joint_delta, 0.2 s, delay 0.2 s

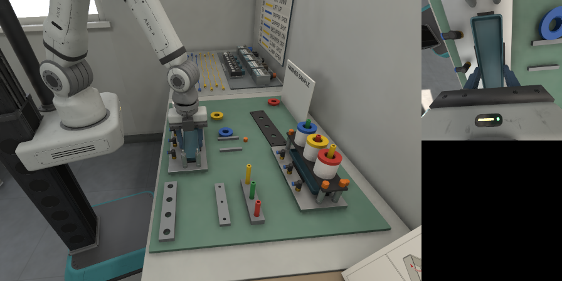R joints 37 26 129 2 26 -114, 381 -239 862, 0 1 -100, 96 -27 0, 51. Torso joints 488. Base. Camera 260 -814 1302, 25 76 -59, 94 -33 -3

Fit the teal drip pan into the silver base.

R489499507491488512497
